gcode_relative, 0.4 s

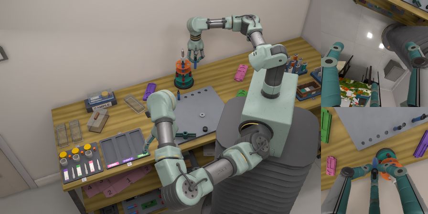R 468 -483 239, 0 0 -100, 98 -18 0, 10, tips 0 -13 146, 12 7 145, -11 6 145. L 337 301 464, 0 0 -100, 0 -100 0, 142, tips 0 82 147, 71 -41 147, -71 -41 147. Base. Camera 30 933 1429, 30 -61 -73, -93 -36 -8

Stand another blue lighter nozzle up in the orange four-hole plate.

T1 G91 G1 X31.9 Y-27.5 Z9.3 A-0.3 B-0.2 C15.4 S0.0
T1 M100 (thumb) 0.0 -1.8 0.2
T1 M100 (index) 1.8 1.2 1.0
T1 M100 (middle) -2.0 1.1 1.0
